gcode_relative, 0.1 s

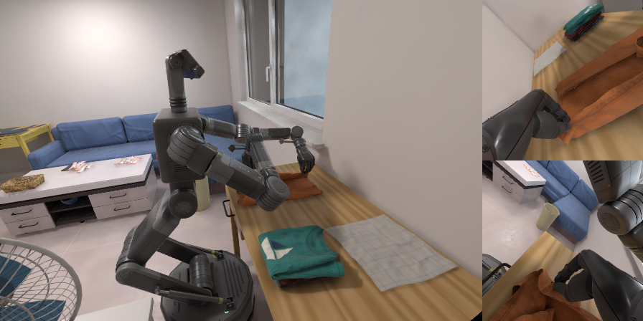R 301 92 864, 0 0 -100, 0 100 0, 0, tips 17 38 125, 23 50 126, 9 51 127, -13 47 122, -28 49 109. L 610 67 811, 0 -3 -100, -4 100 -3, 0, tips 15 -39 126, 22 -51 126, 5 -47 126, -13 -47 122, -28 -49 109. Base. Camera 61 -916 1362, 19 90 -39, 97 -23 -7

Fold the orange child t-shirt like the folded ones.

T1 G91 G1 X-0.2 Y-8.1 Z-3.0 A0.0 B0.0 C0.0 S0.2
T2 G91 G1 X-0.3 Y-3.7 Z-1.5
